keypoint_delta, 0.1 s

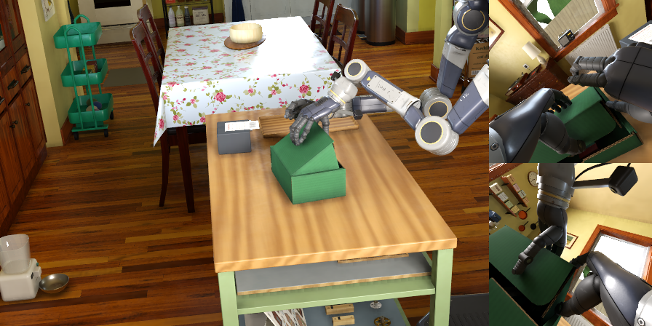R 104 728 1883, -64 47 -61, -34 -88 -33, 85, tips 16 2 126, 23 101 126, 7 101 126, -10 40 67, -21 39 60. L 137 740 1812, -17 99 -4, 96 17 21, 75, tips 15 -2 125, 21 -92 125, 4 -92 125, -13 -91 121, -27 -89 109. Base. Camera 866, -3 40 91, 100 7 0

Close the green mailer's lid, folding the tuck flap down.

R499502500502506501498495498t501495499i500500500m500500500r499500499l500499499 L499506500489497497518504503t500495500i500504500m500505501r500500500l499497499 B500500500
